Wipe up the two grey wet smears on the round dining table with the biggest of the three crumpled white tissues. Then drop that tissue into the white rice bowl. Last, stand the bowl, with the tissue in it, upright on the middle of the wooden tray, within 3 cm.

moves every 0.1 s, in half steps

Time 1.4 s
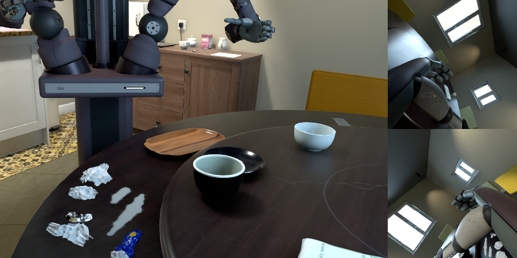C519 R404501490593484468466487407114t515476637i521609641m504609641r487610636l472611618e336445577 L543515555457485411410497544114t515524637i521391641m504391641r487390636l472389618e501448621

R499500502 L499498502
R499504502 L499504502
R499516502e500516500 L499516502e500516500
R499532502e500534500 L500532500e500534500
R500550500e499550494 L498550499e503550499
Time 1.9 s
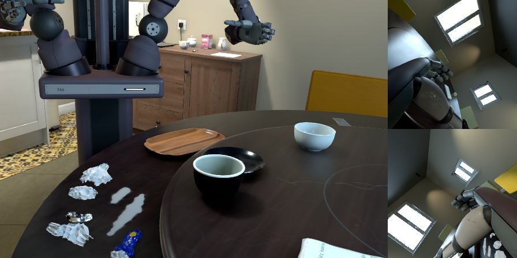C519 R404504490593484468466487407114t515476637i521609641m504609641r487610636l472611618e336447577 L543517556457485411410497544114t515524637i521391641m504391641r487390636l472389618e501450621

R500560500e499556487 L498560499e509556501
R498562499e499556487 L497560501e509558501
R497556501e500554496 L499554502e503554499
R497552501e500552500 L499550502e500552500
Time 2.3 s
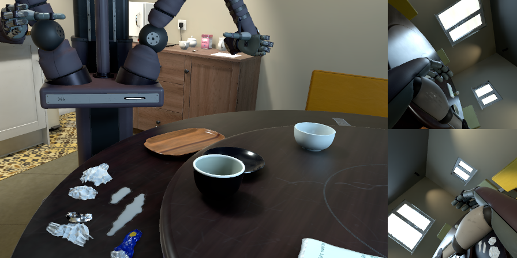C519 R404514490593484468466487407114t515476637i521609641m504609641r487610636l472611618e336456575 L543528555457485411410497544114t515524637i521391641m504391641r487390636l472389618e502460621

R499550502e501552503 L499550502e500552500
R499552502e500552500 L499552502e500552500
R499550502e501552503 L499550502e497552501
R499540502e502550515 L498540499e488546500
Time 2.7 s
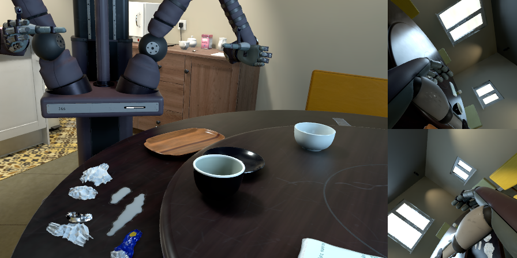C519 R404523490593484468466487407114t515476637i521609641m504609641r487610636l472611618e336465575 L543537556457485411410497544114t515524637i521391641m504391641r487390636l472389618e502469621

R499524502e503536518 Le487532499
L499508502
hold
hold
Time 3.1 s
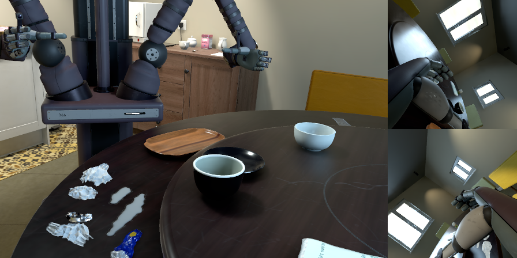C519 R404526490593484468466487407114t515476637i521609641m504609641r487610636l472611618e336470578 L543539556457485411410497544114t515524637i521391641m504391641r487390636l472389618e500473621

hold
hold
Ri501500500r500494501l500499500
Rm501500500r500467497l499481507
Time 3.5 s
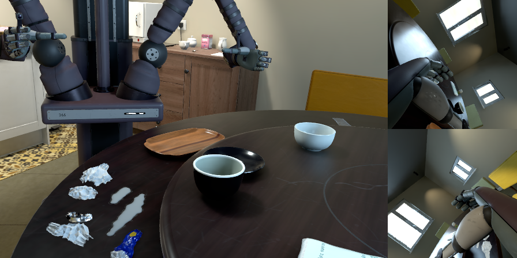C519 R404526490593484468466487407114t515476637i521609641m504609641r487608636l472610618e336469577 L543540556457485411410497544114t515524637i521391641m504391641r487390636l472389618e500473621

Ri502500500m502500500r502431470l500443501
Ri502500500r504435442l504424470
Rr502466445l507448441
Rr502493469l504484451
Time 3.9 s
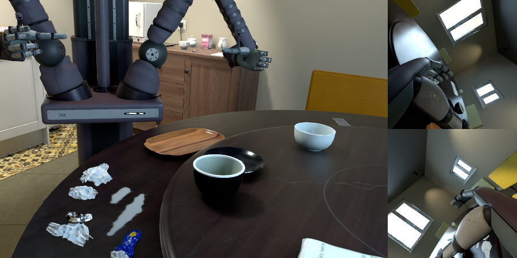C519 R404526490593484468466487407114t515475637i524609641m506609641r491533581l476529588e336470577 L543540556457485411410497544114t515524637i521391641m504391641r487390636l472389618e500473621

Rr501499489l502501479
Rl501501494
R501502498t500508502i500491500m500491500r500500498l501501496
R505506492500498504500t500511502i500488500m500488500
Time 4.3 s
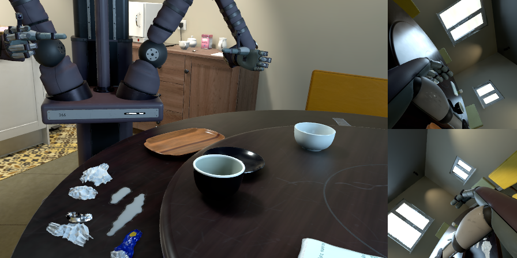C519 R404526490593484468466487407114t515477638i524606641m506607641r492532570l478531564e336470577 L543540556457485411410497544114t515524637i521391641m504391641r487390636l472389618e500473621

R514516481501498510500t500515502i500489500m500488500
R527530465503494518500t500511501i500488500m500488500
R542544448504492524500i500488500m500488500
R556556434504490531500i500488500m500488500
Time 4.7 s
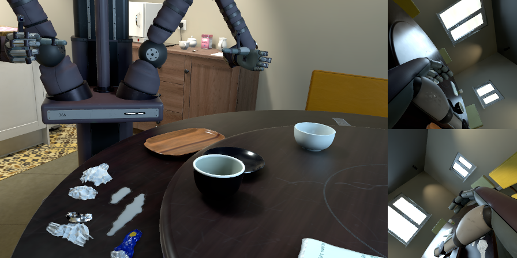C519 R408531485595493471470485406081t515494642i524589641m506589641r491532570l478532563e336471571 L543540556457485411410497544114t515524637i521391641m504391641r487390636l472389618e500473621

R565566423505490536500t500505498i500488500m500488500
R568570418505490541500t500509499i500488500m501488500
R571572417507488542500t500511500i500488500m501488500
R572572415507488542500t500511500i500495500m500495500
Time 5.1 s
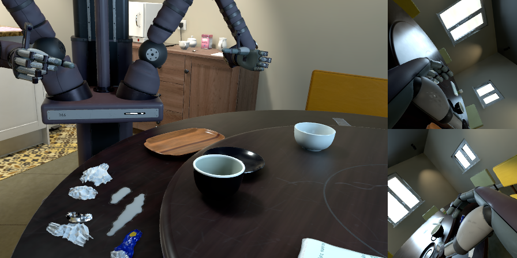C519 R420544472596515477480482404056t515502640i524573641m507573641r491532570l478532563e338475556 L543540556457485411410497544114t515524637i521391641m504391641r487390636l472389618e500473621

R572572415507488542500t500510500i500495500m500495500
R571574417505490541500t500509500m500496500
R572576420504490543500t500502500i500498500m500499500
R570582423506488544500t500509499i499492498m500493498r500500498l500500498e543546421
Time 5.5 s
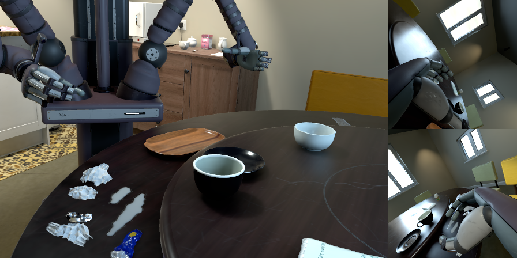C519 R432559458591538485492482402041t515513640i524569641m507569641r491532570l478532563e344482541 L543540555457485411410497544114t515524637i521391641m504391641r487390636l472389618e500473621

R567586424506488544500t500502500i500499500m500499500r499500500l500500499e547550421
R562590428506488544500t500504500i500498500m500498500r500500501e551556423
R559588436505490541500t500499500i501504501m500503501r500500501l500500501e553558427
R551584445504490538500i500502500e554554437
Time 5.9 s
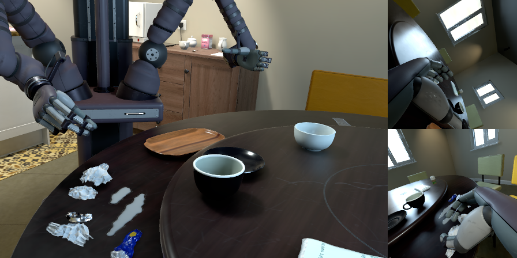C519 R443575446580560494504485401034t515517640i524566640m507566640r491532570l478532562e352491528 L543540555457485411410497544114t515524637i521391641m504391641r487390636l472389618e500473621

R540570455503492533500e562540454
R527550465501496524500e566522473
R515530476499498516500e557508488
Re535502496
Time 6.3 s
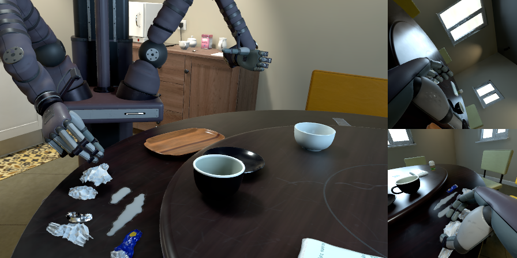C519 R448586440569572498510488401037t515516639i523568640m507568641r491532570l478532563e362496522 L543540555457485411410497544114t515524637i521391641m504391641r487390636l472389618e500473621

R502504497
L497498501
hold
R497498501
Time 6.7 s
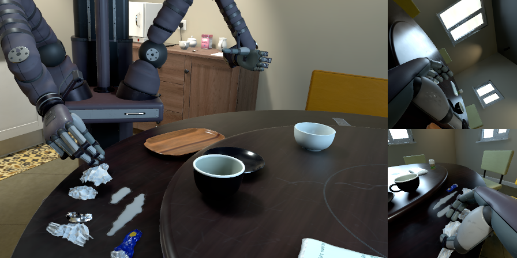C519 R449587439568573498510488401037t515516639i523568640m507568641r491532570l478532563e364496522 L543540555457485411410497544114t515524637i521391641m504391641r487390636l472389618e500473621

hold
hold
hold
hold
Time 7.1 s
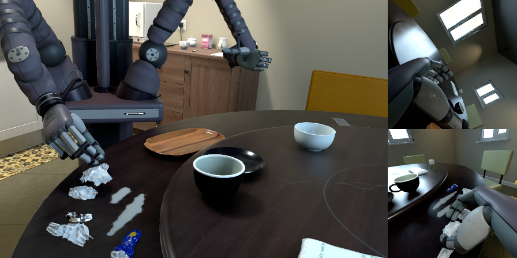C519 R449587439568573498510488401037t515516639i523568640m507568641r491532570l478532563e364496522 L543540555457485411410497544114t515524637i521391641m504391641r487390636l472389618e500473621

hold
R496496502
hold
hold
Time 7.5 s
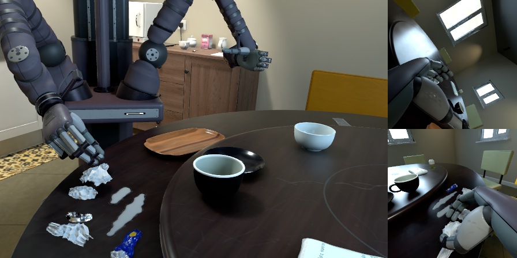C519 R448587439568573498510488401037t515516639i523568640m507568641r491532570l478532563e364496522 L543540555457485411410497544114t515524637i521391641m504391641r487390636l472389618e500473621

R498498503
hold
hold
hold
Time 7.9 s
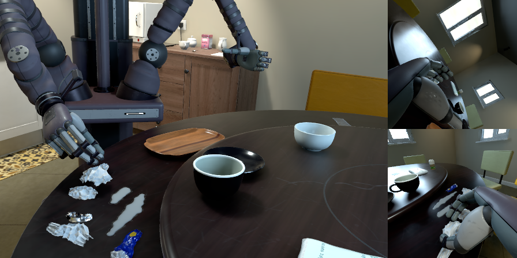C519 R448587439568573498510488401037t515516639i523568640m507568641r491532570l478532563e364496522 L543540555457485411410497544114t515524637i521391641m504391641r487390636l472389618e500473621

R499502502
R498508503
R496512502
R495512504
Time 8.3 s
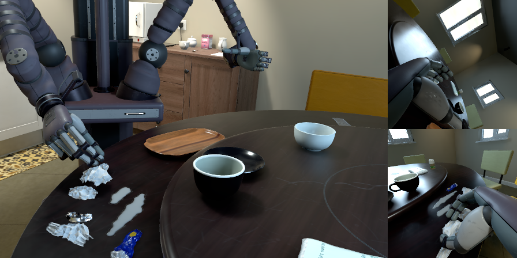C519 R448588439568573498510488401037t515516639i523568640m507568641r491532570l478532563e363497521 L543540555457485411410497544114t515524637i521391641m504391641r487390636l472389618e500473621

R495512504e486512491
R497512505e485514490
R498512503e488514490
R498514503e489514491
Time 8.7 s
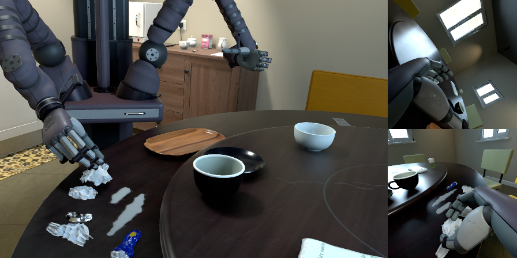C519 R448590440568573498510488401037t515516639i523568640m507568641r491532570l478532563e361499520 L543540555457485411410497544114t515524637i521391641m504391641r487390636l472389618e500473621

R498514503e494512491
R498514503e494512491
R499512502e495512492
R497512501
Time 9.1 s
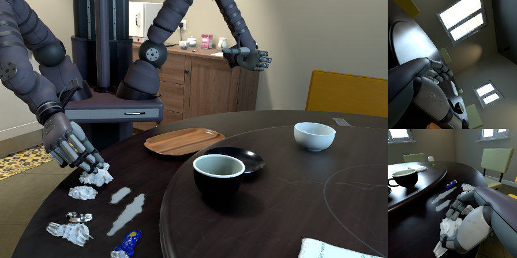C519 R448593440568573498510488401037t515516639i523568640m507568641r491532570l478532563e360501518 L543540555457485411410497544114t515524637i521391641m504391641r487390636l472389618e500473621

R499512502
R497512501
R499514502
R499512502
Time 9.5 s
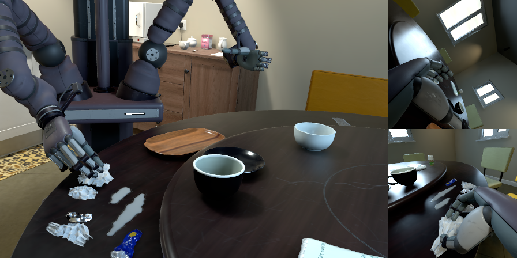C519 R448595440568573498510488401037t515516639i523568640m507568641r491532570l478532563e360502517 L543540555457485411410497544114t515524637i521391641m504391641r487390636l472389618e500473621

R499512502
R499512502
R499514502
R499498502t498500500
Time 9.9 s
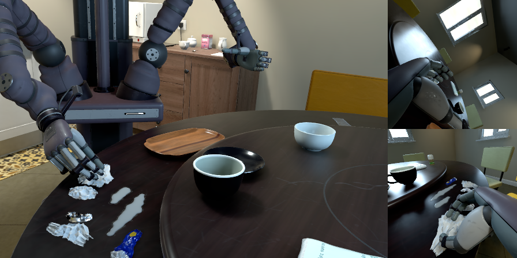C519 R448597440569573498510488401036t517516639i523568640m507568640r491532570l478532563e360503517 L543540555457485411410497544114t515524637i521391641m504391641r487390636l472389618e500473621

hold
hold
Rt497499501m499500500
hold
